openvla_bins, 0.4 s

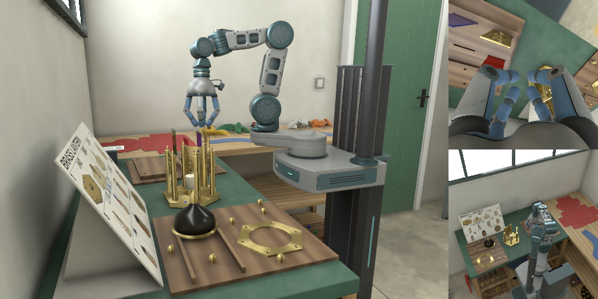R -81 -100 1163, 0 99 11, -4 11 -99, 26, tips 0 -23 157, 23 0 157, 0 22 157, -22 0 157. Base. Camera 394, -1 -97 -24

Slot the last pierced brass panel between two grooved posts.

134 133 174 120 181 128 41 128 128 128 128 128 128 128 128 128 128 128 128 128 128 128
